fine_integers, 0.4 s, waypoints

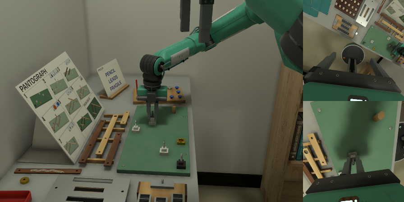R 490 -352 829, 0 -1 -100, -95 30 0, 15. L 493 73 1237, 0 0 -100, 0 -100 0, 110. Base. Camera 723 698 1361, -20 -90 -40, -98 21 0
49000,-35243,82934,18503,-25274,103,1490,49313,7310,123704,-31392,-2,38,11000,0,0,0

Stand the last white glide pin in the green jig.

49013,-35266,82045,18437,-25353,129,0,49309,7359,123703,-31402,-2,21,11000,-30,-23,-1
